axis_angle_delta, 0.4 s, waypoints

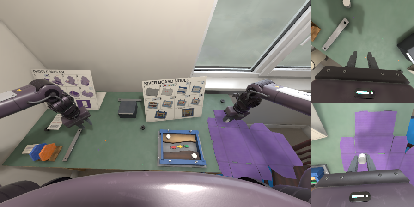R 466 -477 82, 0 0 -100, -1 -100 0, 25. L 402 402 134, 0 0 -100, 64 -77 0, 32. Base. Head 0 52. Camera 131 0 690, 61 0 -79, 0 -100 0

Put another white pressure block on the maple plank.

right position: -2.8 6.8 2.9; rotation: 0.30 -0.93 0.21 0.1; gripper: 1.9
left position: -0.1 0.0 0.1; rotation: -0.05 -0.99 0.10 0.1
base: 0.0 0.0 0.0
